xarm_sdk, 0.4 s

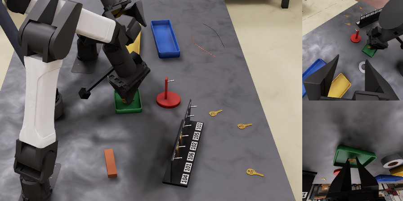R 222 54 17, 28 29 -91, -71 70 0, 20. L 223 221 157, 52 -51 -68, -76 -65 -9, 75. Camera 398 -1070 868, -7 80 -60, 100 9 0
right.set_servo_cartesian([221.6, 54.0, 17.5, -179.9, 23.8, -134.6])
right.set_gripper_position(223)
left.set_servo_cartesian([223.3, 221.4, 156.6, -172.2, -46.5, -55.2])
left.set_gripper_position(850)

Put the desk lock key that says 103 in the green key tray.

right.set_servo_cartesian([221.6, 53.9, 17.5, -179.9, 23.8, -134.6])
right.set_gripper_position(341)
